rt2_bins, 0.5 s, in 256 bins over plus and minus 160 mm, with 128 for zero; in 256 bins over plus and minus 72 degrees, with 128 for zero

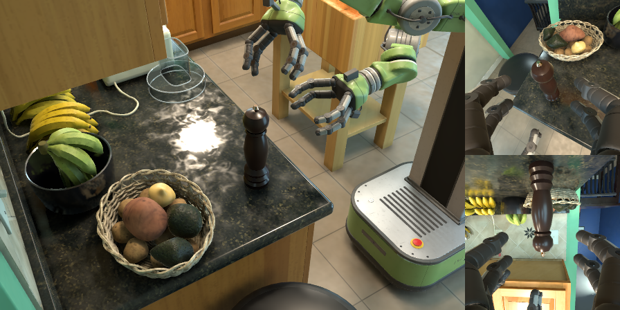R 688 93 162, 98 -7 -19, 7 100 0, 89, tips 19 -53 146, 18 53 147, -18 53 147, -18 -52 147. L 750 29 264, 61 47 -64, 42 -88 -24, 83, tips 19 50 147, 18 -50 147, -18 -50 147, -18 49 146. Camera 1245 785 844, -34 -65 -68, -87 49 -4

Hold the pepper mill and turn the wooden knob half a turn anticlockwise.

1 128 128 128 128 128 128 73 128 128 128 128 128 128 128 128 128 128 128 128 128 128 128 128 128 128 85 128 128 128 128 128 128 128 128 128 128 128 128
